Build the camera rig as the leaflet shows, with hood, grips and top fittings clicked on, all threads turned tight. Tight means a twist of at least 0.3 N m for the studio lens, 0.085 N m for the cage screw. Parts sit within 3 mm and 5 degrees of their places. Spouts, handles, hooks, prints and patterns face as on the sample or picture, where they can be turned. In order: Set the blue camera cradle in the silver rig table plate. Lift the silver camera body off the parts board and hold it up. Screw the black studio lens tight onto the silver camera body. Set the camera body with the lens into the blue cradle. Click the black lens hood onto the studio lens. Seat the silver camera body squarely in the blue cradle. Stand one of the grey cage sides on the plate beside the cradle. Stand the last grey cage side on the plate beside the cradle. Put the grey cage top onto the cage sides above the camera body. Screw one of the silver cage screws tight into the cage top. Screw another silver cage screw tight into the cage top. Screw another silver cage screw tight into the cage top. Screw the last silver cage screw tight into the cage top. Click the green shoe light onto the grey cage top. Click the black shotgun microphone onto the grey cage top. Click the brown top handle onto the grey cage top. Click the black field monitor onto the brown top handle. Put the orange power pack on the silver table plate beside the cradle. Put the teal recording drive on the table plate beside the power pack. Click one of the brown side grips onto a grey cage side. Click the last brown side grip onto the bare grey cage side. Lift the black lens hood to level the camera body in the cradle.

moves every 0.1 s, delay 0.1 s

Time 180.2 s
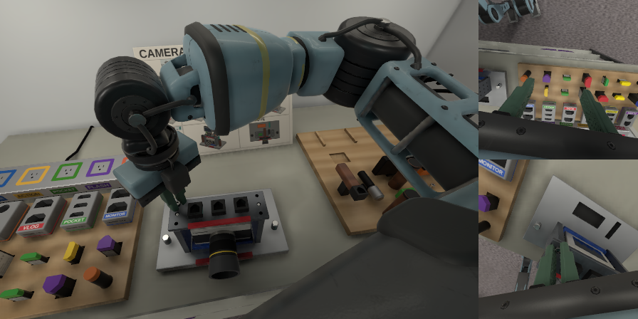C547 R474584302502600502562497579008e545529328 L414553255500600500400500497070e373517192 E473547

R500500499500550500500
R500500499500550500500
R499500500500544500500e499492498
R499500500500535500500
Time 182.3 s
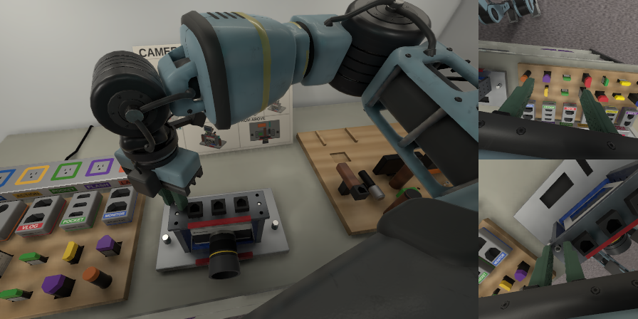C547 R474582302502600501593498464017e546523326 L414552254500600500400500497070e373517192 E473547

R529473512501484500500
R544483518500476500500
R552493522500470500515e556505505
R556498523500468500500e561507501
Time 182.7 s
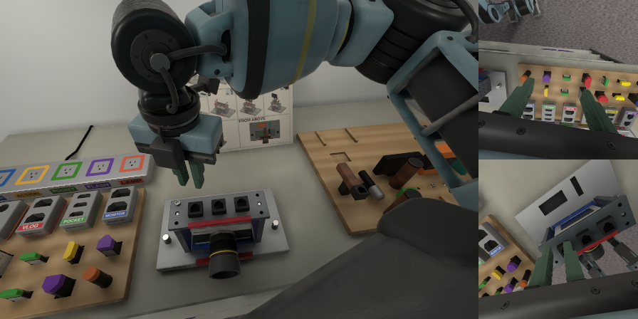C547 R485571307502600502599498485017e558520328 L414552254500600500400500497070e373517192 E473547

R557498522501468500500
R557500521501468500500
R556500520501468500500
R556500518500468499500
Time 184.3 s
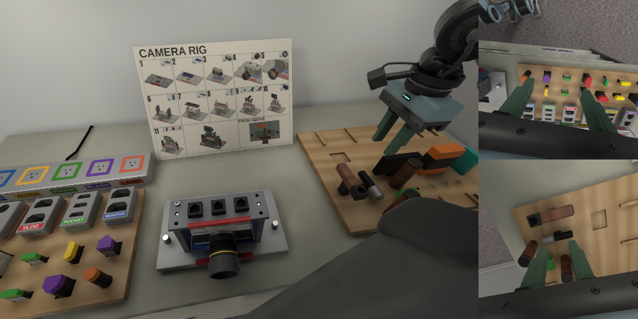C547 R581575332499600500480500598032e639541285 L414552254500600500400500497070e373517192 E473547

R556507502500467499500e513509468
R556508500500467499500e510507468
R555510499500468499500e508499468
R554515499500468498500e507492470
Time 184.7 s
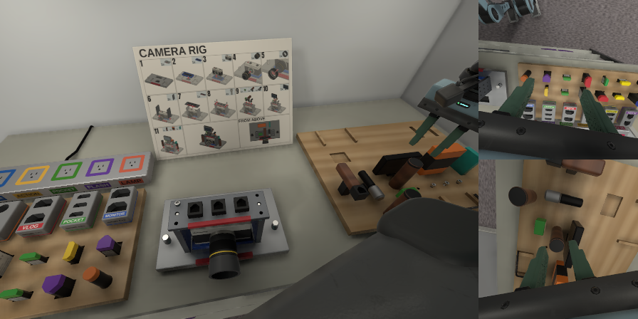C547 R602577333499600499442501581032e645544270 L414552254500600500400500497070e373517192 E473547

R552521499501469498500e505493473
R543532499501475499500
R530540500500482499500
R517541501500489499500
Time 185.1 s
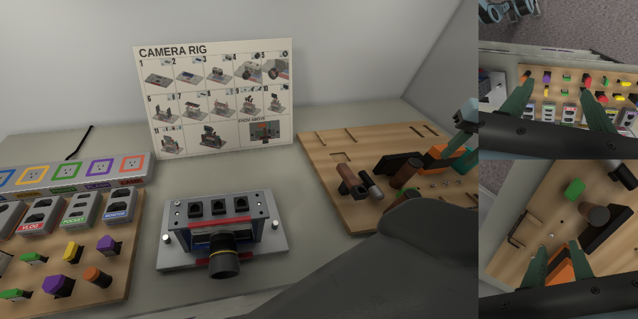C547 R627587332500600498410501545032e648542259 L414552254500600500400500497070e373517192 E473547

R507537501
R502529501e500504501
R500520500
R500511501
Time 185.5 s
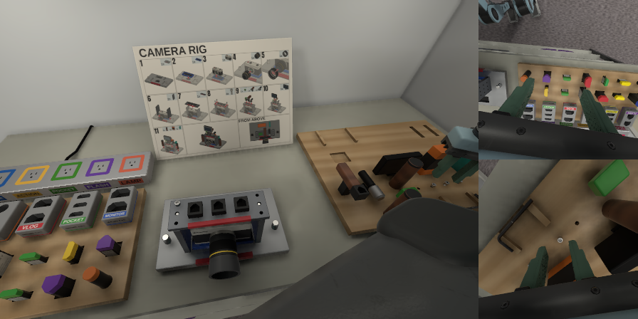C547 R632603332501600498407502535032e648542257 L414552254500600500400500497070e373517192 E473547

hold
hold
hold
R499506500500499500500
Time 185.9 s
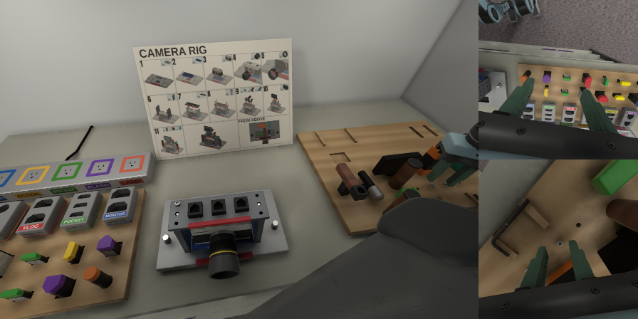C547 R632606332501600498407502536032e648543258 L414553254500600500400500497070e373517192 E473547

R498513500
R498513501499499501500
R499510501
R500506500
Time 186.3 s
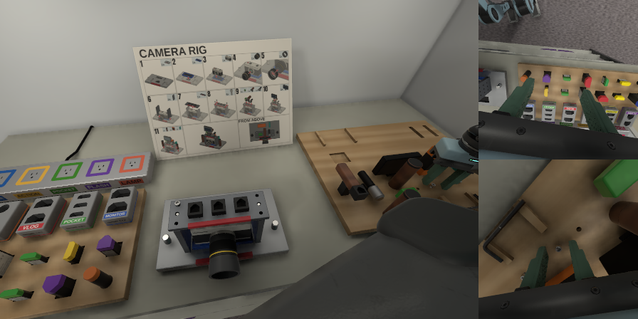C547 R631611332500600498406501534032e648543259 L414553254500600500400500497070e373517192 E473547

hold
hold
R500500500500500500468
hold
hold
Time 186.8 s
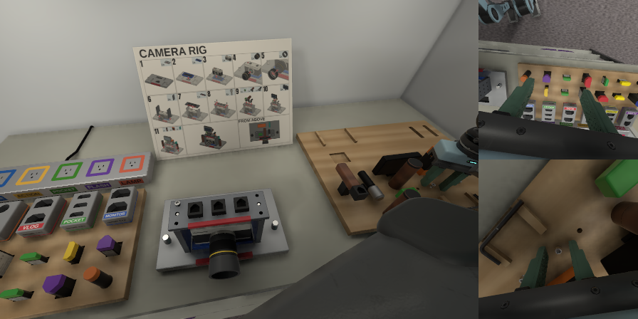C547 R631612332500600498406501534028e647543259 L414553254500600500400500497070e373517192 E473547

hold
hold
hold
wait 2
R500487500
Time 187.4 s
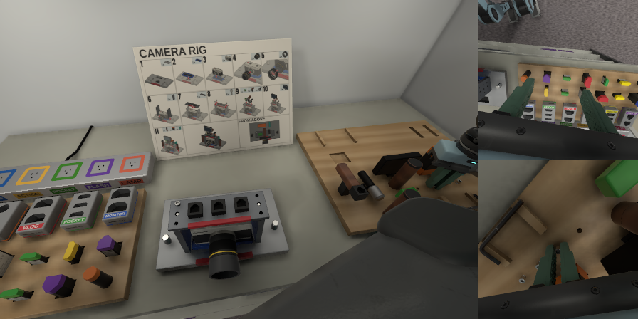C547 R631612332500600498406501534009e647543259 L414553254500600500400500497070e373517192 E473547

R499473499e500501497
R498460498500499500500e500501497
R495451498500498500500e500500500
R483447497500495500500e500499503
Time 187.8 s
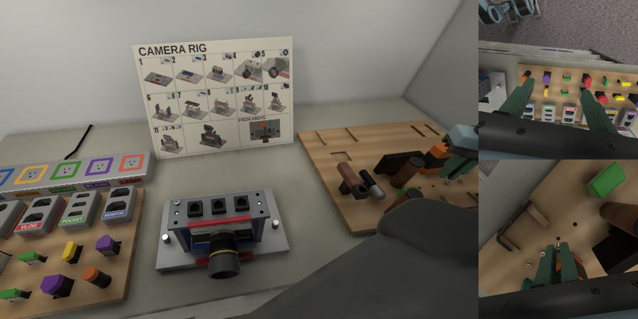C547 R631598332500600498406501533009e648542257 L414551254500600500400500497070e373517192 E473547

R469451494500492500500
R455462491499488499500
R445473489499484499500e497492518
R441483489499483500500
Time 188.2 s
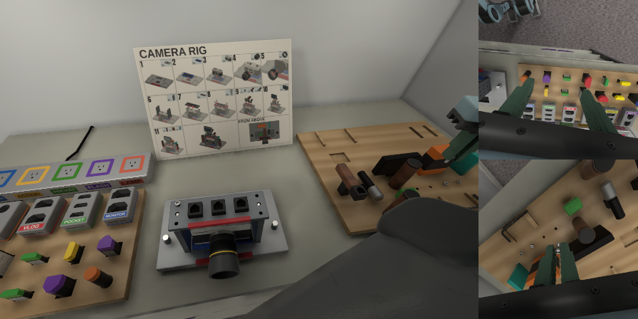C547 R616580329502600498402502520009e647542261 L414553255500600500400500497070e373517193 E473547

R438488489500482501500
R438491488500482501500
R437492488499481500500
R437492488499480500500
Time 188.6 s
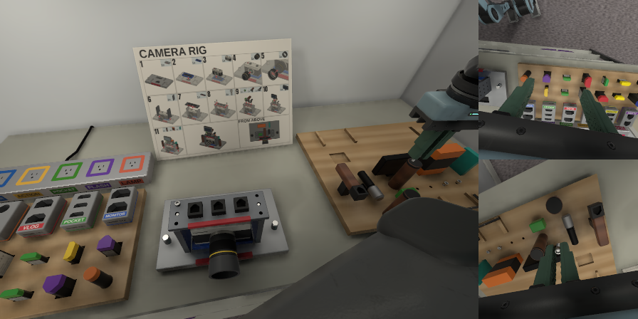C547 R590574324502600499400502493009e644540272 L414553255500600500400500497070e373517193 E473547

R437493488499479501500
R437494487500478501500
R436495487500478501500
R437496487499477500500e455494554 Le500500499
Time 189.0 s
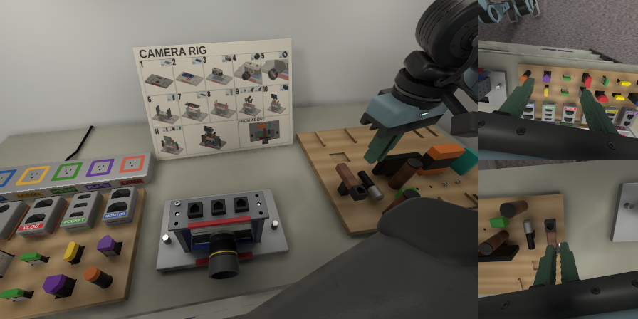C547 R563571319503600500407502462009e634539294 L414553255500600500400500497070e373517192 E473547

R437497487499476500500e449491551
R438497487500474501500e443493546
R438500487500473501500e439496541
R441502487500473500500e439496534
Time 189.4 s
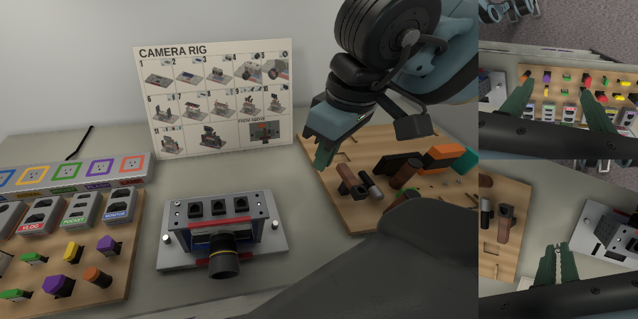C547 R536569313503600500428502431009e612536316 L414552254500600500400500497070e373516192 E473547

R446504487500473500500e443493525
R455508490500476501500e455495516
R465511493500482501500
R479514496500489501500
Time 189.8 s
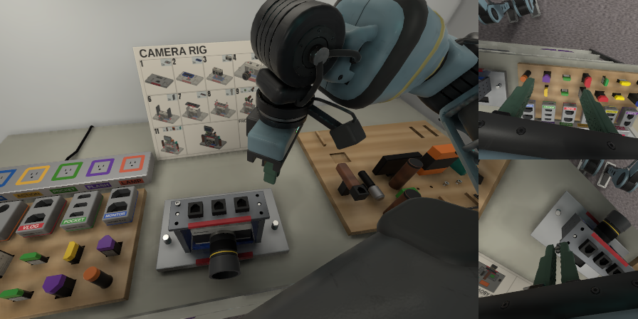C547 R515572308503600501457502410009e588534327 L414552254500600500400500497070e373517192 E473547

R492516498
R499511500
hold
R500500500
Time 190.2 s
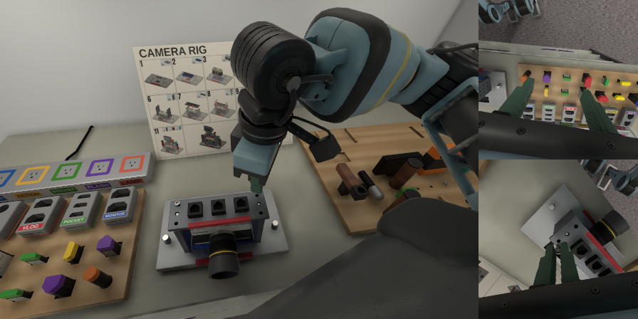C547 R511577307503600501464502407009e582537329 L414552254500600500400500497070e373517192 E473547

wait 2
R500502500501499499500
R500505499501499498500
R500506499500500498500
R500505500
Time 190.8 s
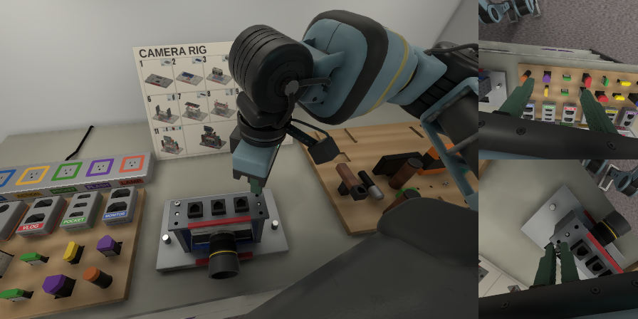C547 R511578307504600502464504407009e581537329 L414552254500600500400500497070e373517192 E473547

R500504500
R500504500
R500504500
R500504500
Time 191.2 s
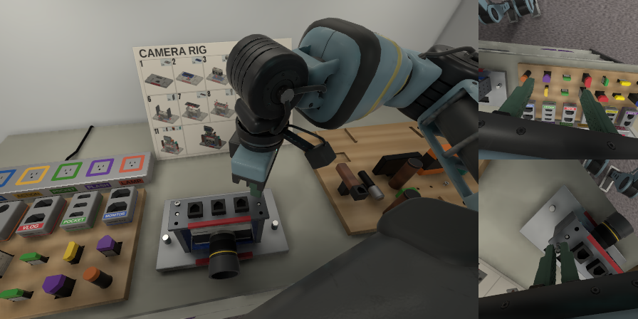C547 R511580307505600502464504407009e581538329 L414552254500600500400500497070e373517192 E473547

R500505500
R500505500
R500504500
R500504501
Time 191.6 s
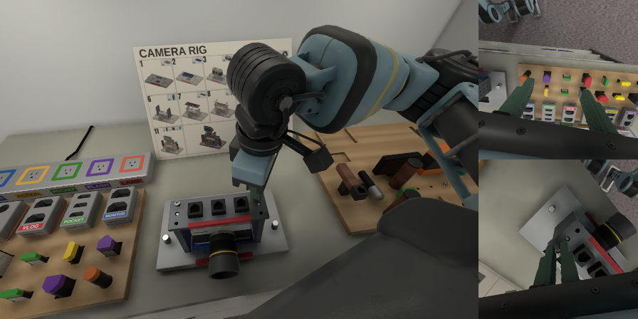C547 R511582307505600502464503407009e581539329 L414552254500600500400500497070e373517192 E473547

R500505500
R500504500
R500500500
hold
hold
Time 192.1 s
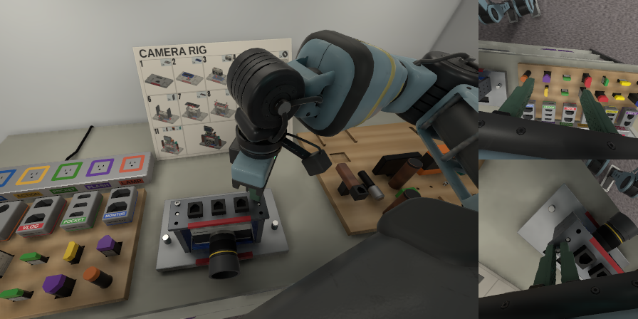C547 R511584307505600502464503407009e581540329 L414552254500600500400500497070e373517192 E473547

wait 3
R501500500501517500500
R501500500501535500500
R500500500500547500500
R500500500500555499500e500495500
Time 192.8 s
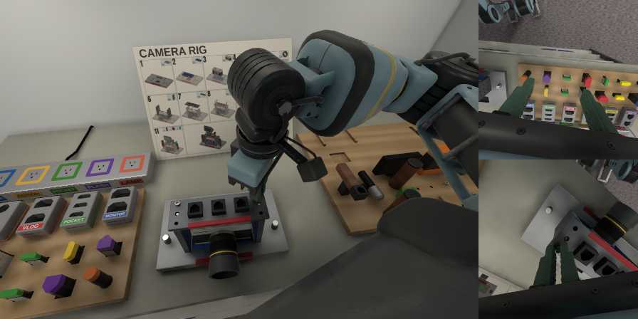C547 R511584307505600502442504419009e581540329 L414552254500600500400500497070e373517192 E473547

R500500500501559499500
R500500500501560500500
R501500500501560500500e504496499
R501500500500559500500
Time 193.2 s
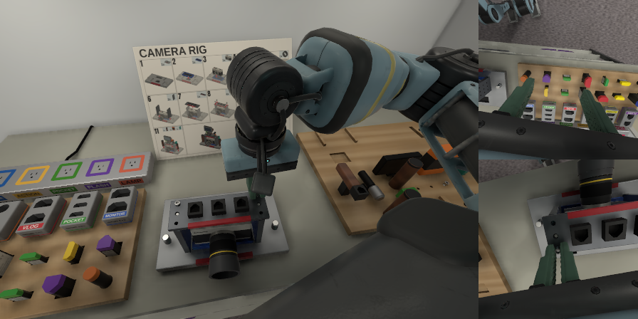C547 R511584307505600500401505490009e582539329 L414552254500600500400500497070e373517192 E473547

R500500500500560500500
R500500500500561500500e505495499
R500500500501560500500
R500500500501559500500
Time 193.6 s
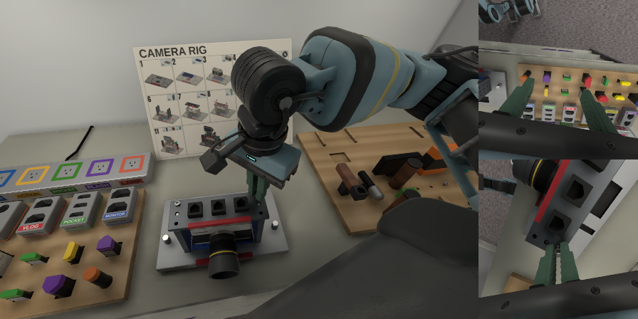C547 R511583307503600498430504571009e584537329 L414552254500600500400500497070e373517192 E473547

R500500500500558500500e503493498
R500500500500558500500
R500500500501558500500
R501501500500558500500
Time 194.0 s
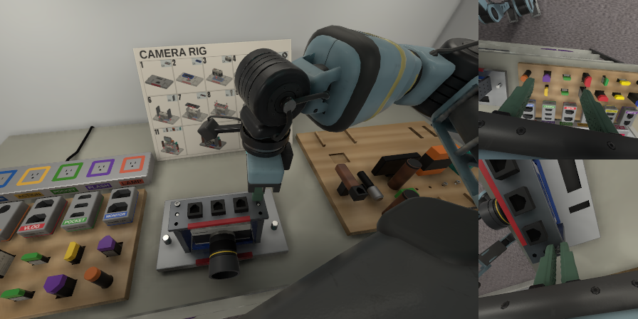C547 R511585307501600499508501600009e585536328 L414553255500600500400500497070e373517192 E473547

R500500500500557500500e503495500
R500500500500557500500
R500500499501557499500
R500500500501557499500
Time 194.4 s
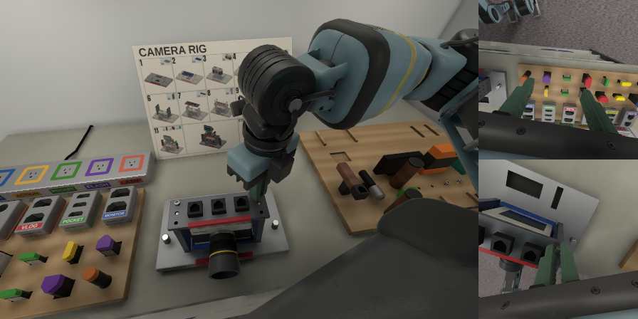C547 R511583307500600500580500559009e586532328 L414552254500600500400500497070e373516192 E473547

R500500500500557500500e497492499
R500500499500557500500
R500500499500553500500
R500501500500546500500
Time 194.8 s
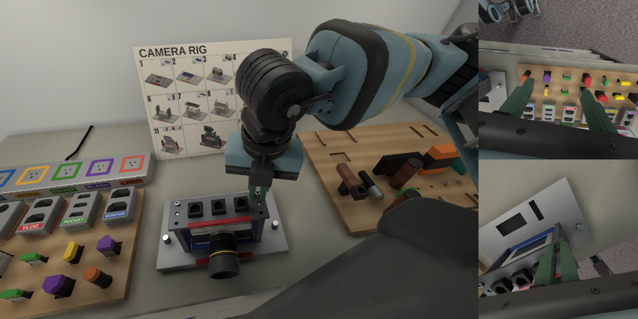C547 R511584307501600503598500479009e585530328 L414552255500600500400500497070e373517192 E473547

R500501500500522500500
R500500499500487500500e501500500
R500500499500461500510
R500501500500448500509e503504500
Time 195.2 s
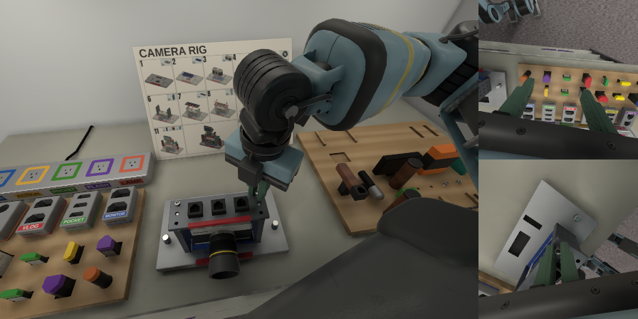C547 R511584307502600503584500446009e584530328 L414552254500600500400500497070e373517192 E473547

R500501501499443500500
R500500501499443500500
R500500500500444500500e501503500
R500500500500443500500
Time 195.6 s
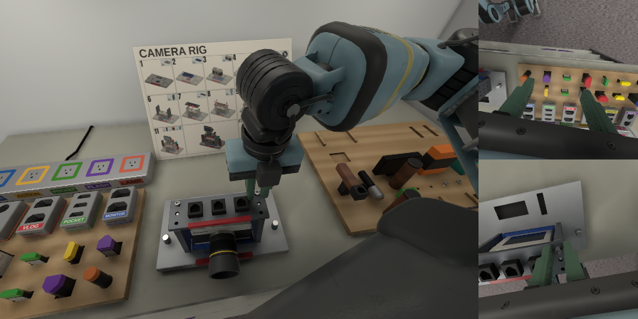C547 R511584307500600501598500519018e585533328 L414552254500600500400500497070e373517192 E473547

R500499500500443499500
R501500500500442499500
R500500500500442500500e500504501
R500500500500442500500
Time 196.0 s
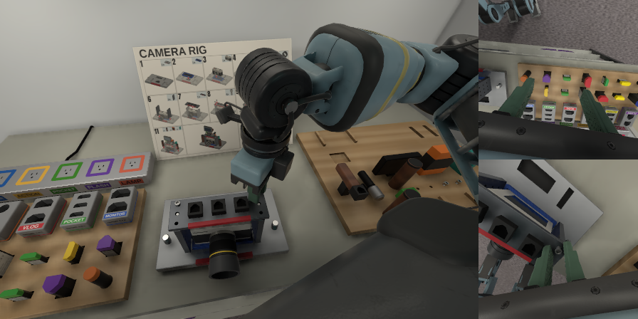C547 R511584307501600500542500591018e585535328 L414553254500600500400500497070e373517192 E473547

R500500500500441499500e497501501
R500500501500440500500
R500500501500439500500
R500500500500440500500
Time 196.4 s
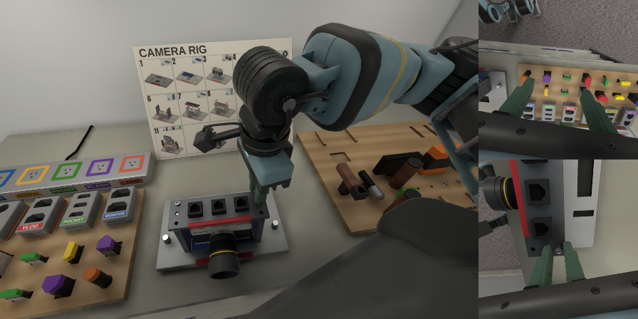C547 R511584307502600500457501590018e584536329 L414552254500600500400500497070e373517192 E473547

R499500499500441500500e498503501
R500500500500441500500
R500500500500439500500
R500501500500440500500e498502500
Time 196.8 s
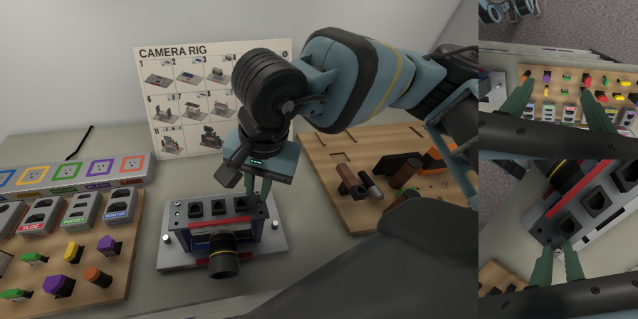C547 R511584307503600500403503524018e583538329 L414552255500600500400500497070e373517192 E473547

R500500500500440500500
R500499500500440500500
R500500500499442500500
R500500500499446500500e499502500
